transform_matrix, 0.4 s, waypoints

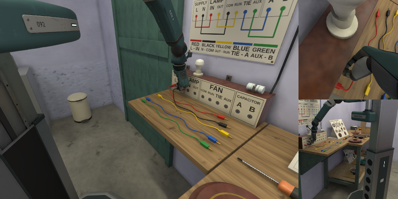R 533 451 47, -9 66 -75, 33 -69 -65, 0, tips 12 38 124, 16 58 126, 7 45 63. Base. Camera 339 -325 368, 2 89 -45, 100 -3 -2
matrix: 0.939 0.330 -0.093 0.533 0.307 -0.689 0.656 0.451 0.152 -0.645 -0.749 0.047; gripper: 0.000; thumb: 0.012 0.038 0.124; index: 0.016 0.058 0.126; middle: 0.007 0.045 0.063
base: 0.000 0.000 0.000

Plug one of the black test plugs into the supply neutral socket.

matrix: 0.938 0.336 -0.090 0.533 0.309 -0.686 0.659 0.448 0.160 -0.646 -0.747 0.051; gripper: 0.005; thumb: 0.012 0.033 0.124; index: 0.015 0.063 0.126
